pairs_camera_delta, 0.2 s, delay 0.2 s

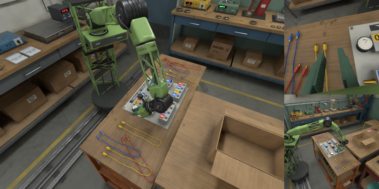R -55 114 957, -67 29 68, 38 -65 66, 26. Base. Camera 883, 0 -68 -73

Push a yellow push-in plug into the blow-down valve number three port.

position x=-24 y=+65 z=+21 rotation rx=+6.0 ry=-3.9 rz=+8.9 | base forward=+0 left=+0 turn_left=+0.0
